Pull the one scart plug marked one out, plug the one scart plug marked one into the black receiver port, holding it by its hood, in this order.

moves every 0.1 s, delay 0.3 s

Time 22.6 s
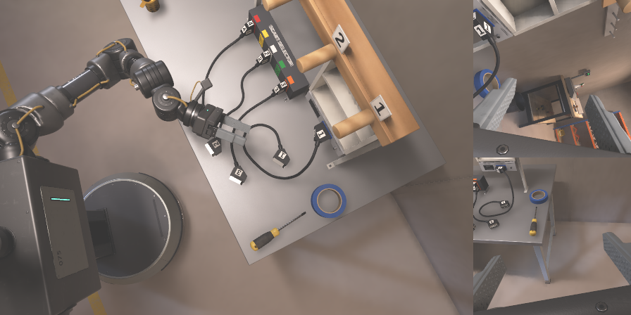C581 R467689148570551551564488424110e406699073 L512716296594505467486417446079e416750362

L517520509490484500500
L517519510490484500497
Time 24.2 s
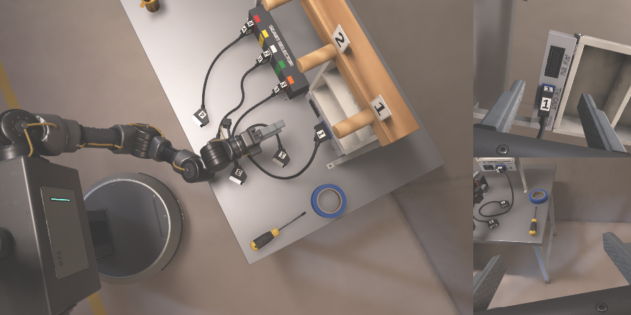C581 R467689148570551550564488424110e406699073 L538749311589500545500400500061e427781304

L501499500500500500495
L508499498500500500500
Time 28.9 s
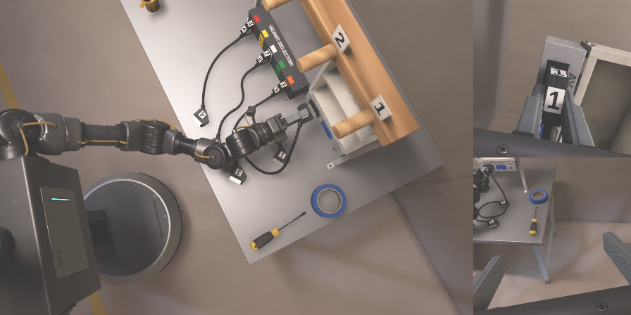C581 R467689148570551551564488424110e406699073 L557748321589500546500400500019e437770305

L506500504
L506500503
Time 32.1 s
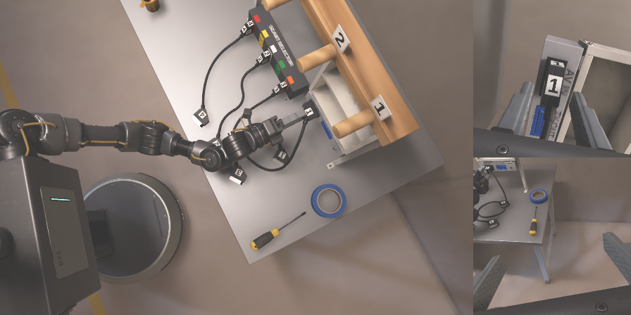C581 R467689148570551551564488424110e406699073 L550748318589500546500400500042e433775305

L472500486
L481500490500499500503
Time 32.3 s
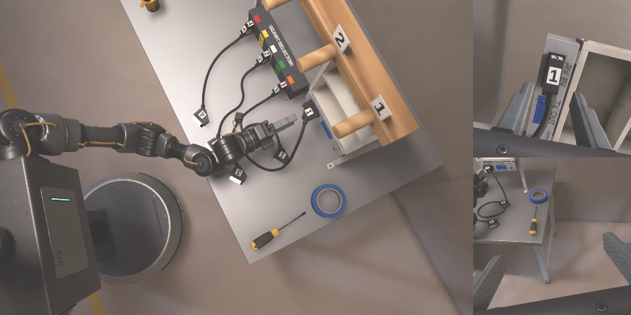C581 R467689148569551551564488424110e406699073 L545748315589500546500400500042e431777304

L490500495
hold
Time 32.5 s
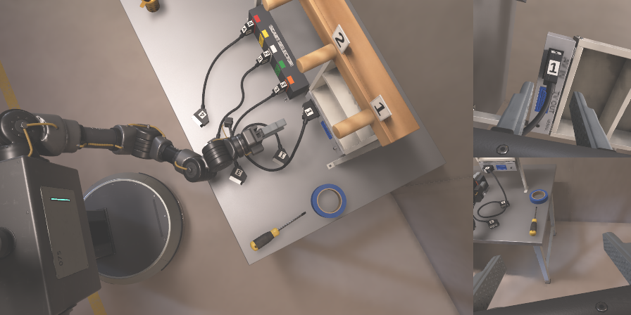C581 R467689148570551551564488424110e406699073 L535748310589500545500400500042e426782302

hold
hold
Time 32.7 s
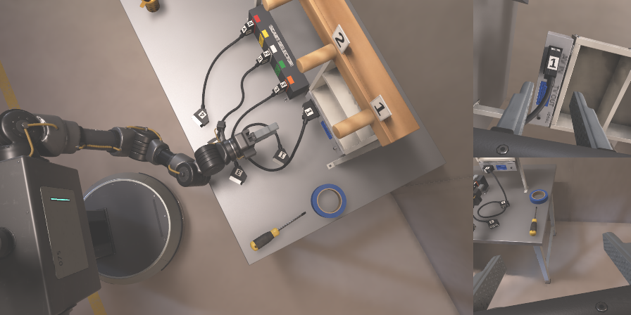C581 R467689148570551551564488424110e406699073 L532748309589500546500400500042e425783301

hold
hold
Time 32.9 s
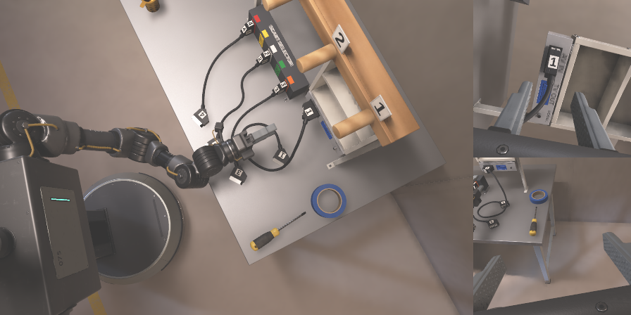C581 R467689148570551551564488424110e406699073 L532748308589500546500400500045e425783301

hold
hold
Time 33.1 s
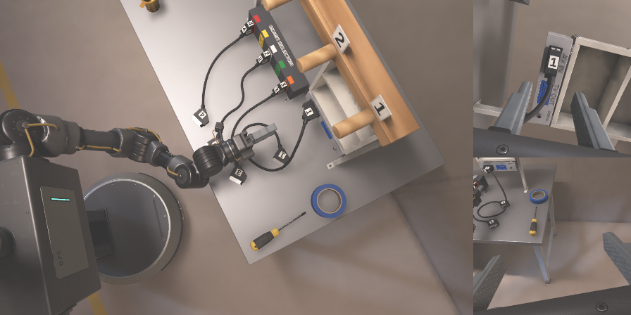C581 R467689148570551551564488424110e406699073 L532748308589500546500400500045e425783301

hold
hold
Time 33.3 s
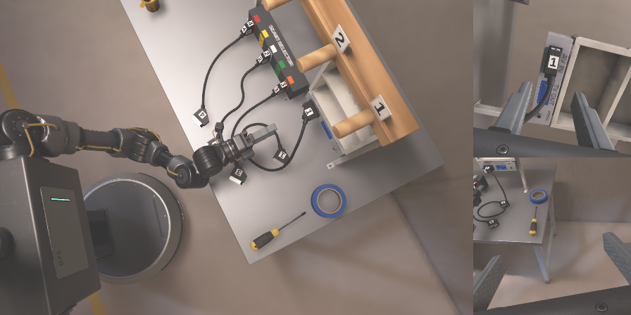C581 R467689148570551551564488424110e406699073 L532748308589500546500400500045e425783301

hold
hold
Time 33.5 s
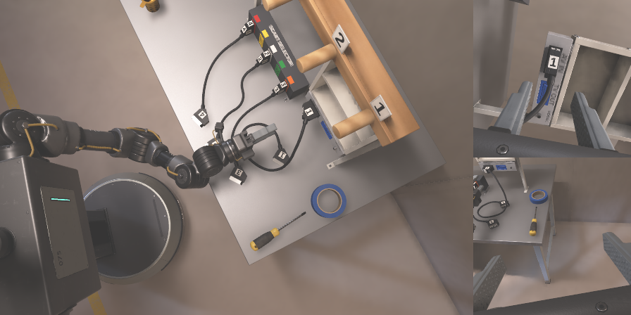C581 R467689148570551551564488424110e406699073 L532748308589500546500400500045e425783301

done
